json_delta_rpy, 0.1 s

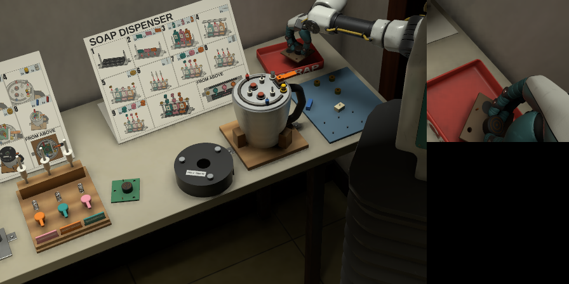R 454 -597 858, -1 0 -100, 88 -48 -1, 20, tips 15 29 124, 24 64 125, 6 64 125, -10 43 56, -22 42 51. Base. Camera -34 1037 2150, 32 -64 -70, -93 -37 -7

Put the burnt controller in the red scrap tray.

{"arm": {"position": {"x": 0.4, "y": -1.1, "z": -3.4}, "grip": 0.05, "thumb": {"thumb_x": 0.0, "thumb_y": -1.1, "thumb_z": 1.0}, "middle": {"middle_x": 0.2, "middle_y": 1.0, "middle_z": 0.0}}}
